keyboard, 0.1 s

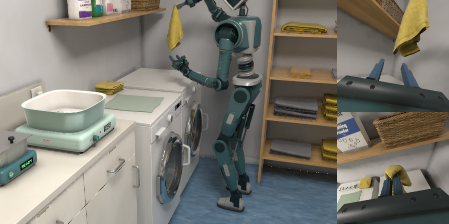R 75 159 2815, -87 42 26, 29 -1 96, 5. L 42 508 2721, -46 -39 79, 86 2 51, 47. Base. Camera 703, 0 32 95, 100 0 0

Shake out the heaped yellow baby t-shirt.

R> x5 L> a2 r7 w4 i3 e1 j2
